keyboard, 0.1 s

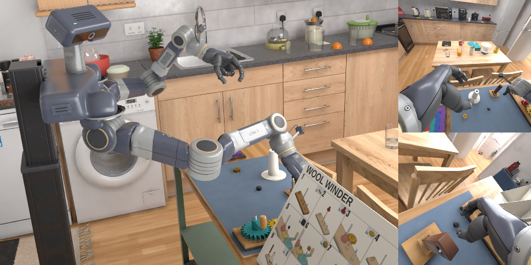R 277 726 1327, -1 100 0, 66 0 -75, 35, tips 15 22 125, 24 71 126, 6 72 125, -10 40 66, -22 39 60. L 86 424 1658, 28 76 -59, -91 0 -42, 50, tips 15 -15 124, 24 -79 125, 6 -80 125, -10 -40 66, -22 -39 59. Base. Camera 782, -3 35 94, 100 7 0

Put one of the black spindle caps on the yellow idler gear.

R> f9 x8 thumb 0 3 0 index 0 -3 0 middle 0 -3 0 L> x1
